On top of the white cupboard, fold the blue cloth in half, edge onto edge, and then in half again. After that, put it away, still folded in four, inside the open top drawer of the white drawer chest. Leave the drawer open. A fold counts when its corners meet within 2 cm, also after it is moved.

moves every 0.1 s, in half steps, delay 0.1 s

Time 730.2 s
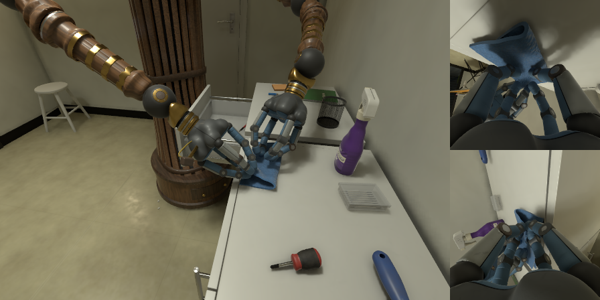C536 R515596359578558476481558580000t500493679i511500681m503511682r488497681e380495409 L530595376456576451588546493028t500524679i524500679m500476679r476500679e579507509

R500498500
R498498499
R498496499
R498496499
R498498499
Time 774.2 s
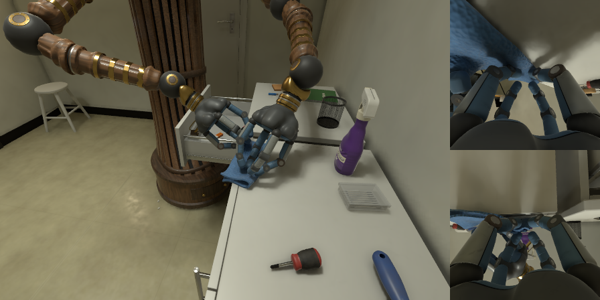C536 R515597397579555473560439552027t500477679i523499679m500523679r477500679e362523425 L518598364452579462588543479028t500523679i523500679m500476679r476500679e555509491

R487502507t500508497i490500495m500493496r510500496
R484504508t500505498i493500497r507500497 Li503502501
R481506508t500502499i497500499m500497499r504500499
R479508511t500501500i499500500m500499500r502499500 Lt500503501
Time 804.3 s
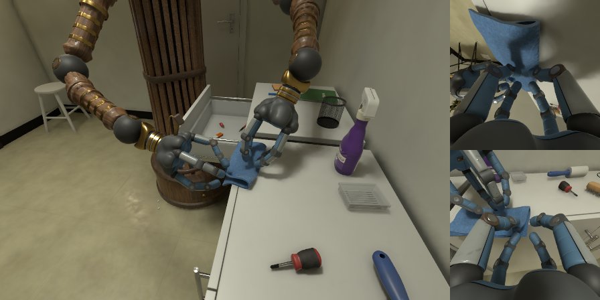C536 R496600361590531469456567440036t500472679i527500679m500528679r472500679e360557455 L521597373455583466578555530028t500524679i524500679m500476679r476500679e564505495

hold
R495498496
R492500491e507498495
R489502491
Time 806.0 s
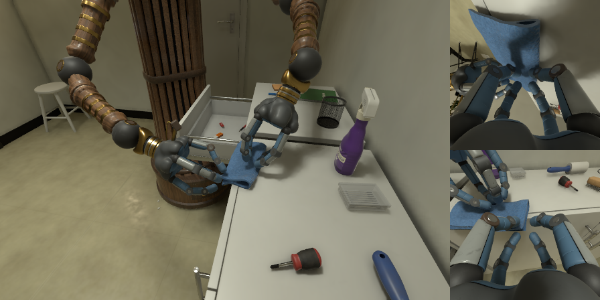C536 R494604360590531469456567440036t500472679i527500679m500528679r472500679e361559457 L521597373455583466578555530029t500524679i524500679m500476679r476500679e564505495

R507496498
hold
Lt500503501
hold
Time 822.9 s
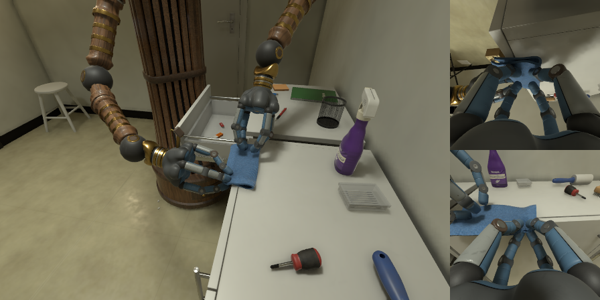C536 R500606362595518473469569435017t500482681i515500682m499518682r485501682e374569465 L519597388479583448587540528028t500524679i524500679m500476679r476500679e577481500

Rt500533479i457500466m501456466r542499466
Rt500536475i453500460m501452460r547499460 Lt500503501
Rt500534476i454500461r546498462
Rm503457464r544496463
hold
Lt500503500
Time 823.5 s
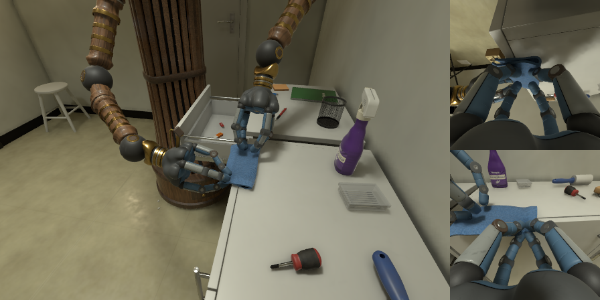C536 R500606362595517473469569435006t500487679i513500680m497512679r488504679e374569465 L519597388479583448587540528028t500524679i524500679m500476679r476500679e577481500

Li501500500
hold
R504500501
Lt500502502
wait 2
R504498501
hold
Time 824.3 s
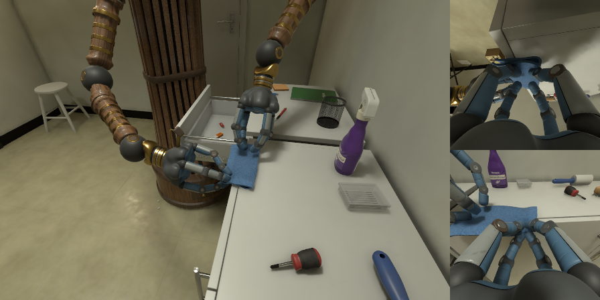C536 R500606362595517473469569435006t500487679i513500680m497512679r488504679e374569465 L519597388479583448587540528028t500524679i524500679m500476679r476500679e577481500

R504498501
R506496502
hold
Li501501501
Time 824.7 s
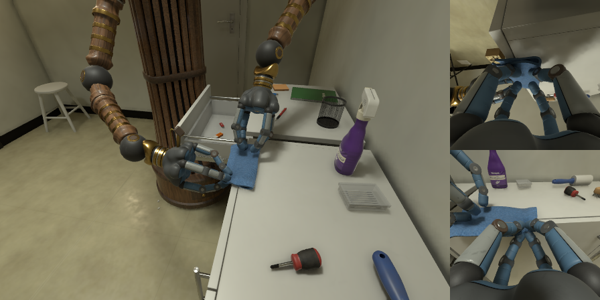C536 R500605362595517473469569435006t500487679i513500680m497512679r488504679e374569464 L519597388479583448587540528028t500524679i524500679m500476679r476500679e577481500

R504498501
R506496502
hold
R503498502
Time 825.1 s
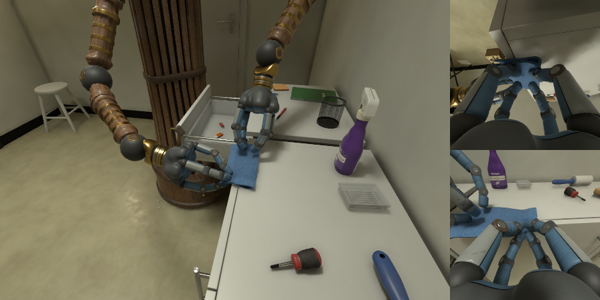C536 R500605362595517473469569435006t500487679i513500680m498512679r488504679e374569464 L519597388479583448587540528028t500524679i524500679m500476679r476500679e577481500

R503498502
R503496502499500502500
R503494502493498502500 Li500499500
R503492502486496504500e502492491 Li499500500
R502488504479496507500e499492492
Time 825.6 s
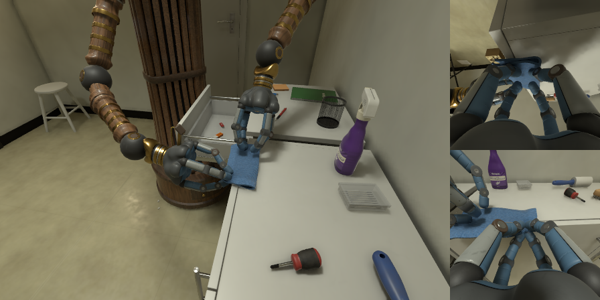C536 R501604362595517473469568433006t500487679i513500680m498512679r488503679e374569464 L519597388479583448587540528028t500524679i524500679m500476679r476500679e577481500

R502482504473496509500 L500500503498500499500t500503501
R501480506468494508500
R502480507467494510500 Li501500500
R503482510466494511500
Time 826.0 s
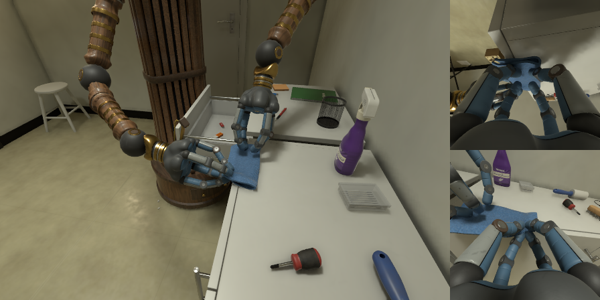C536 R501601363595518473468552421006t500487679i513500680m497512679r488503679e373568464 L519597388479583448587539528028t500524679i523500679m500476679r476500679e577481500

R504480511467492510500
R504482511467492510500
R504482511465494508500i455500462e497500500
R503482512465494508500m503458464e496498499 Lt500502501
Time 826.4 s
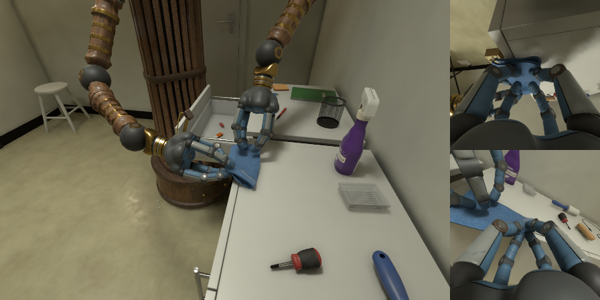C536 R502598364594519473469527409006t500487679i513500680m497512679r488503679e372569465 L519597388479583448587540528029t500524679i524500679m500476679r476500679e577481500

R501484511473494509500e498498499 L498500503
hold
R500498503497498500500 Lt500501500
hold
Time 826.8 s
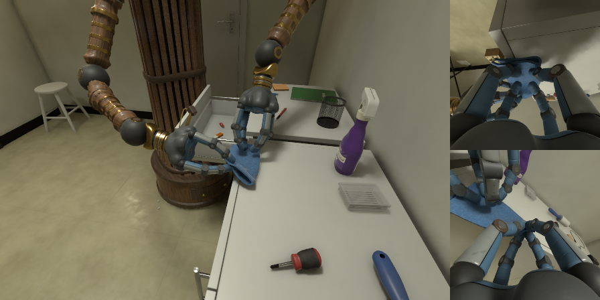C536 R502595366594519473471507405006t500487679i512500680m497512679r488503679e371569466 L519597388479583448587539528029t500524679i524500679m500476679r476500679e577481500

hold
R502494504494500501500 L500500503
R502492507489498504500 Lt500502501
R501492508485496506500 L500494503
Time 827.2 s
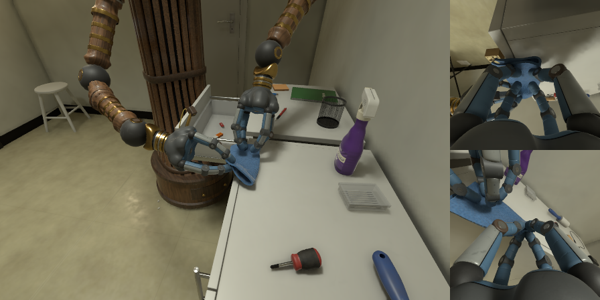C536 R502595366594519473472506404006t500487679i512500680m497512679r488503679e371569466 L519597388479583448587539528028t500524678i524500679m500476679r476500679e577481500

R501490508481496505500 L502486504
R504486514477496507500 L509470512
R505484519471494511500 L518456522t500499500e517466514
R505482522469492511500 L532446528498502503500e531458529
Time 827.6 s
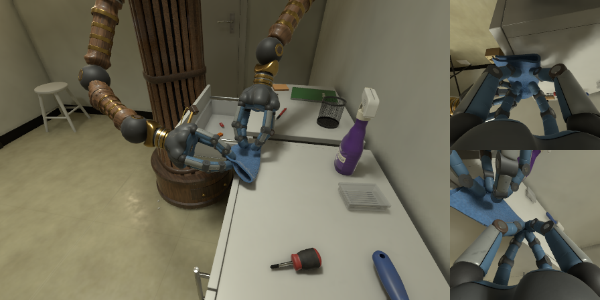C536 R503594367594520473474491404006t500487679i512500680m497512679r488503679e371569467 L520594389479583448587539528030t500525679i524500679m500476679r476500679e579478501

R505482522469492511500e501498498 L542440531495502503500e539458541
R509482525469492511500e490494497 L548440533492502504500e541460548
R507484526469492511500 L546444532492504504500
R505486527470492512500 L542448528492504504500
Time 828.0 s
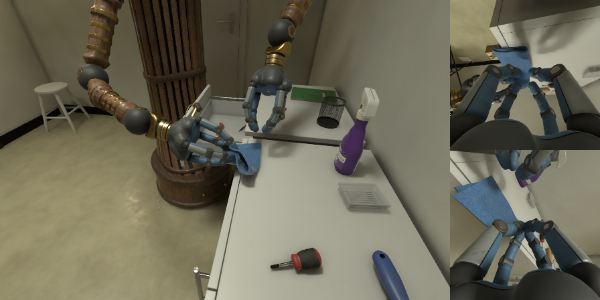C536 R504590372594522473482466408005t500487679i512500680m497512679r487503679e368569468 L529582395477580445587542526028t500524679i524500679m500476679r476500679e588469511

R506486528470492512500 L534456524493502502500
R507486526470492512500 L526468518496502502500
R507490523470492512500 L519476512498502503500
R505494522470490512500e490492490 L508486509
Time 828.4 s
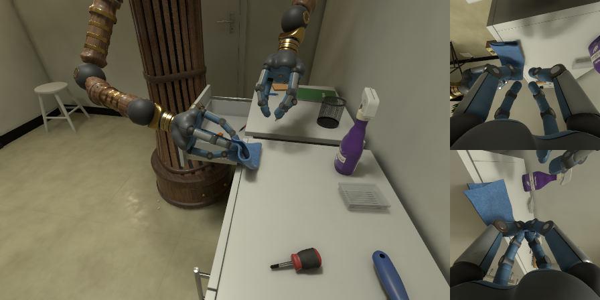C536 R506587377593525473491444418005t500487679i512500679m497512678r487503679e365568469 L537572399475577441587545522028t500524679i524500679m500476679r476500679e594462520

R505496522470490512500e489490489
R504496521470490512500e490490490
R505496522470490512500e493490489
R505498519470490512500e491490488
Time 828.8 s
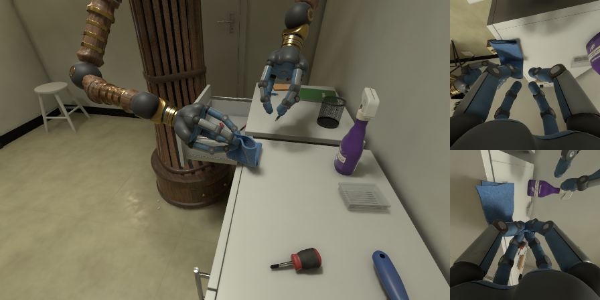C536 R507587382593527474503426433005t500487679i512500679m497512678r487502679e362567468 L538570400474577441586546521028t500524679i524500679m500476679r476500679e595460521

R505500519470490512500e493490487
R505498519470490512500e491488485
R505498519472490513500
R505498519472490513500
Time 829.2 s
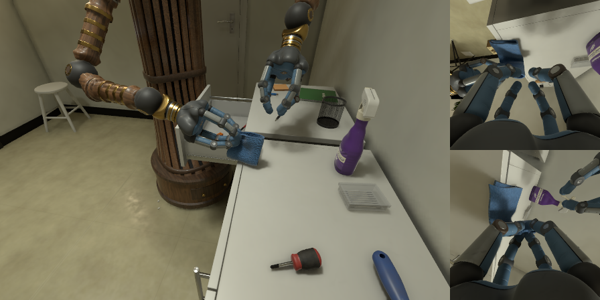C536 R508587385592530474515414452005t500487679i512500679m496511678r487502679e360564466 L538571400474577441586546521028t500524679i524500679m500476679r476500679e595460521

R504500518469488514500
R504502518470488512500
R503500515473488512500
R503498512479490511500
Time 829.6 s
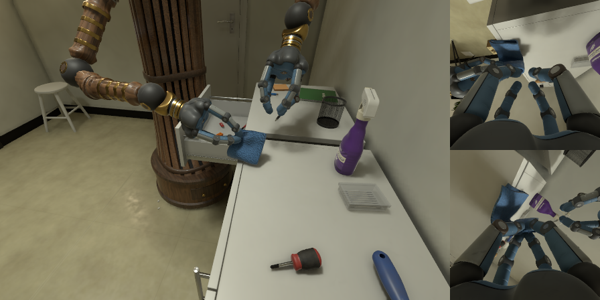C536 R509588389591534474527407474004t500488679i512499679m496511678r487502680e357562464 L538571400474577441586546521028t500524679i524500679m500476679r476500679e595460521

R503498510484494508500
hold
hold
hold
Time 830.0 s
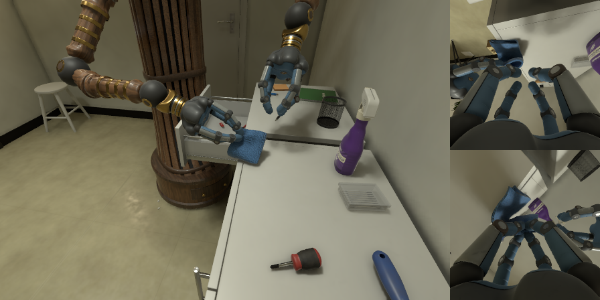C536 R510588390590536474534407487004t500488679i511499679m496511678r487502680e357561462 L538571400474577441586546521028t500524679i524500679m500476679r476500679e595460521

hold
L500500503
R500498503497500500500
L499500502
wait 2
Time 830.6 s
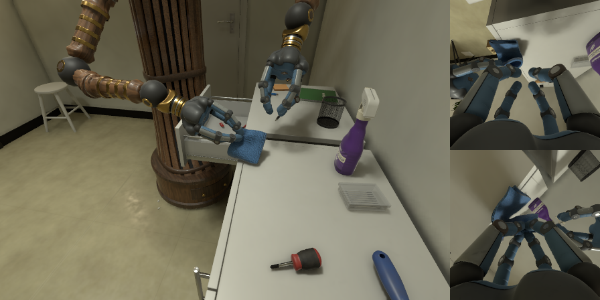C536 R510588390590536474534407488004t500488679i511499679m496511678r487502680e357561463 L538571400474577441586546521028t500524679i524500679m500476679r476500679e595461521

hold
R499500504495496503500
R501502508488494506500
R503504510478492508500
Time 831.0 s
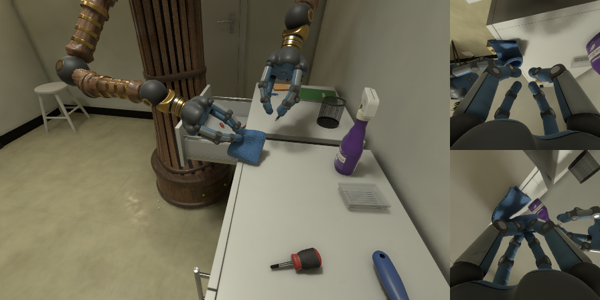C536 R509588391590536475535407491004t500488679i511499679m496511678r487502680e356560462 L538571399474577441586546521028t500524679i524500679m500476679r476500679e595461521

R503504512473488512500
R503506512470486512500
R503506512469486511500
R501508511469486511500
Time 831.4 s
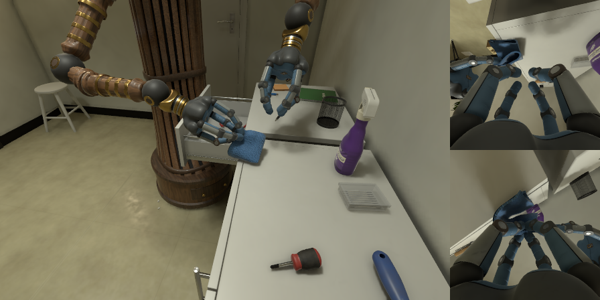C536 R510590393589538475543411513004t500488679i511499679m496511678r486502680e355557459 L538571399474577441586546521028t500524679i524500679m500476679r476500679e595461521

R501510511469486511500
R503508510469486511500
R501510511469486511500
R501510508469486511500
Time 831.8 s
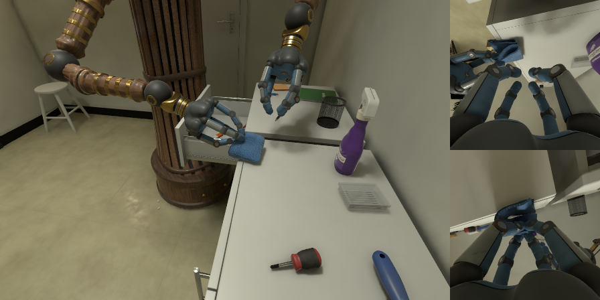C536 R511592395588540475547421539004t500488679i511499679m496511678r486502680e353553454 L538571399474577441586546521028t500524679i524500679m500476679r476500679e595461521

R501512508469486511500
R499510507475488509500
R501504506483492505500
R500502503492496504500
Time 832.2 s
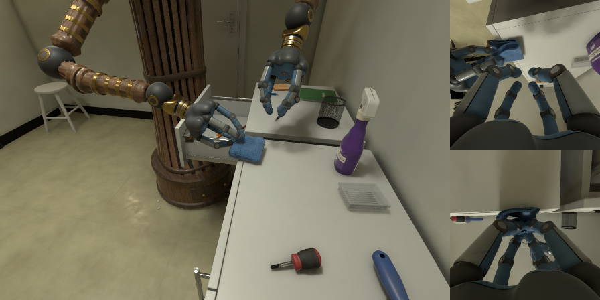C536 R511595396588541475547434558004t500488679i511499679m496511678r486502680e352550451 L538571399474577441586546521028t500524679i524500679m500476679r476500679e595461521

hold
hold
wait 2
R498500506 L494512495496502502500t500495500i495500500m500506500r505500500
R498502509 L490526487493504505500e494534485
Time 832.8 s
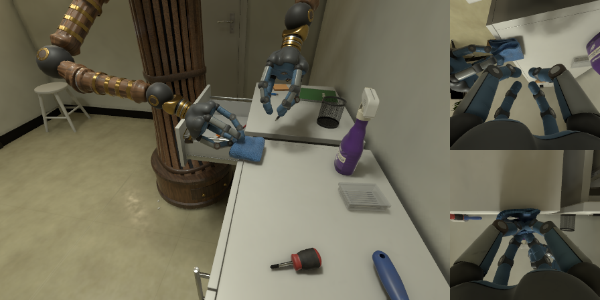C536 R511595396588541475548436560004t500488679i510499679m496511678r486502680e352549450 L538571399474577441586546521028t500524679i524500679m500476679r476500679e595461521

R498502509 L487534484492504507500t500495500i494500500m500506500r506500500
R497502508 L486532482492504507500t500497499i496500498m500505498r504500498e496556489
R495502509e501502496 L484532482492504507500t500491495i486500493m500514492r514500493e500572497
R497502510e501498498 L482532484492504507500t500498499i496500498m500504498r504500498e500580503
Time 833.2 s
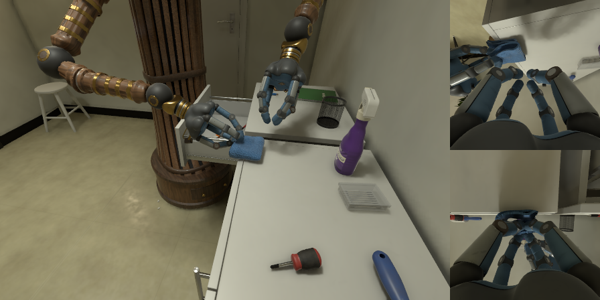C536 R510596397587541475548436560004t500488679i510499679m496511678r486502680e352550451 L535578395468572439585551516016t500518679i518500679m500483679r482500679e594470519

Re504496498 L483532486492502504500t500495497i492500496m500509496r508500496e498582506
L480534490492500504500t500496498i493500496m500508496r507500496e493574499
L477534490492498504500t500492496i487500493m500513492r513499493
L479534491493498502500t500497499i495499498m500505497r505499498
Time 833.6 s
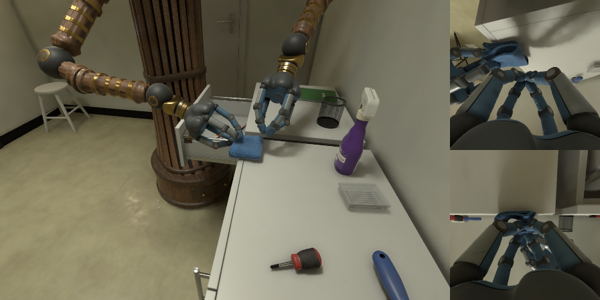C536 R510597398587541475548436560004t500488679i510499679m496511678r486502680e351550452 L531585391464568436583555512004t500513676i512501676m500490676r488501675e594486520

L482534496t500502501i502499501m500498501r497499501
L486534499t500504502i505499503m500493503r495499503
L490528503t500503502
L495520503
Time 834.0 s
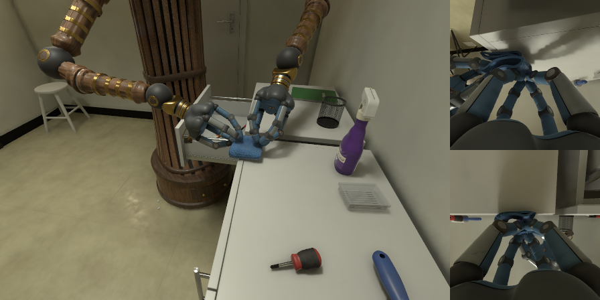C536 R510597398587541475548436560004t500488679i510499679m496511678r486502680e351550452 L527593389464566434582556511008t500515677i514500677m500487677r486500677e591497520

L499510504t500499500i498500499m500502499r501500499
Lt500496498i494500497m500508497r506500497
Lt500495497i494500496m500509496r507500496
Lt500497499i496500498m500505498r504500498
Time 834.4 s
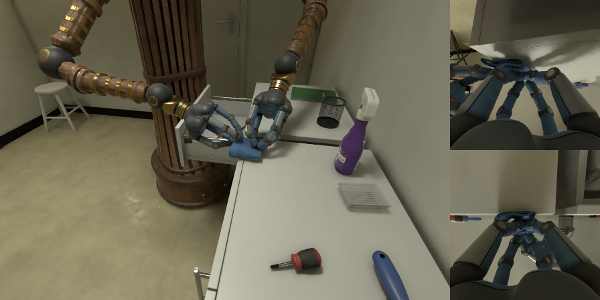C536 R510597398587541475548436560004t500488679i510499679m496511678r486502680e351550452 L526596389464566434582556511008t500514678i513500677m500487677r486500677e591500520

Lt500499500i498500499m500502499r502500499
Li499500500r501500500
Rt500531477i458501464m504460466 Lt500501500i500500501m500501500r500500501
R500496503t500516487i474501478m504476480r529498477 Li501500501m500500501r499500501
R500494503t500485498i510501495m504511497r494498494 L498502503t500501501
Rt500469500i536501500m504537502r469498499 Li501500501m500499500
R499494502t500470501i540502502m504538503r467499501 L500502503r499500501
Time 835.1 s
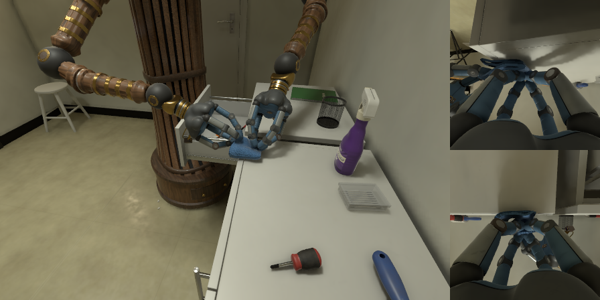C536 R510596398587541475548436560008t500485677i513498677m496512675r485501678e351550452 L526596389464566434582556511007t500514678i512500677m500487678r487500677e591500520

R498494503t500475502i532501503m502531503r468500503
R495494503t500489501i513500501m501512501r486500501
R491494505i502500500r495500500
R488494506
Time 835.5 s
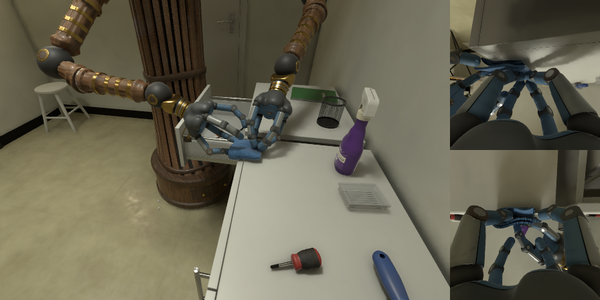C536 R509596398587541475548436560081t500450679i551500679m500550679r450500679e351550452 L526597389464566434582556511008t500514678i513499678m500486678r486500678e591500519

R482496506m500499500r501500500
R477496507 Li501501501
R472498506498500499500
R467502507500500497500
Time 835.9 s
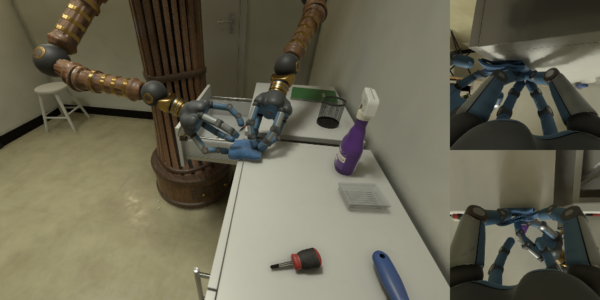C536 R505595399587541475548436560081t500450679i550500679m500550679r450500679e347548453 L526597389464566434582556511008t500514678i513499678m500486678r486500678e591500519

R462508506499498494500
R460514502498498493500
R464522500498500496500
R471528498498500496500
